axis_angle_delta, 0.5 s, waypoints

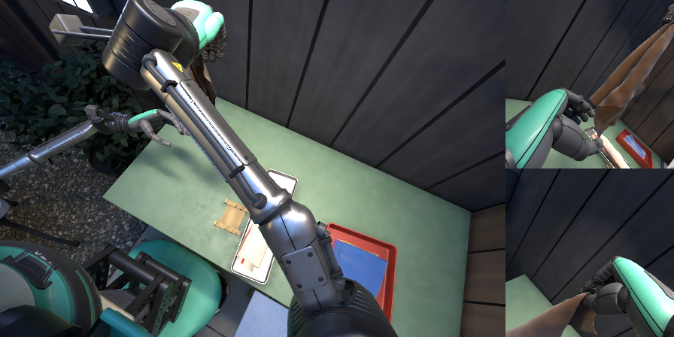R 530 -63 1265, 35 11 -93, 89 29 37, 0, tips 16 42 125, 24 50 126, 3 48 126, -12 47 122, -27 49 109. L 485 49 977, -19 -96 -19, -94 24 -24, 37, tips 15 -21 125, 21 -73 126, 4 -73 126, -12 -74 122, -27 -75 109. Base. Camera 238 -305 1560, 41 15 -90, 45 -89 5

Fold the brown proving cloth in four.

right position: 0.0 -0.4 1.1; thumb: 0.1 2.3 -1.0; index: -0.5 -1.5 -0.6; middle: 0.1 -0.7 -0.3; little: 0.0 0.0 0.0
left position: 0.2 -1.8 -1.5; rotation: -0.83 0.53 0.19 19.5; gripper: 3.7; thumb: 0.0 0.0 0.0; index: 0.0 0.0 0.0; middle: 0.0 0.0 0.0; ring: 0.0 0.0 0.0; little: 0.0 0.0 0.0
base: 0.0 0.0 0.0
